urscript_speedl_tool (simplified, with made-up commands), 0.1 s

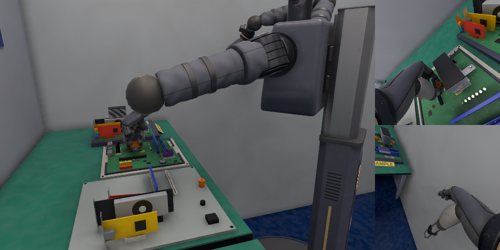R 239 95 1416, 0 100 0, -80 0 60, 96, tips 15 -12 123, 21 106 124, 4 106 125, -13 107 122, -28 104 102. L -209 330 922, 0 100 0, 98 0 18, 4, tips 15 -34 125, 15 -61 126, 7 -45 63, -10 -43 56, -22 -42 51. Base. Camera 388, -1 29 96, 100 3 0

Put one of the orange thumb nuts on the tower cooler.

right: speedl(in_tool([0.000, 0.000, 0.000, 0.00, 0.00, 0.00]), a=5)
right: rq_move(0)
right: set_thumb([0.000, 0.000, 0.000])
right: set_index([0.000, 0.000, 0.000])
right: set_middle([0.000, 0.000, 0.000])
right: set_ring([0.000, 0.000, 0.000])
right: set_little([0.000, 0.000, 0.000])
left: speedl(in_tool([-0.004, -0.003, 0.029, 0.00, 0.00, 0.04]), a=5)
left: rq_move(255)
left: set_thumb([0.000, 0.000, 0.000])
left: set_index([0.000, 0.000, 0.000])
left: set_middle([0.000, 0.000, 0.000])
left: set_ring([0.000, 0.000, 0.000])
left: set_little([0.000, 0.000, 0.000])
set_base([0.000, 0.000, 0.00])
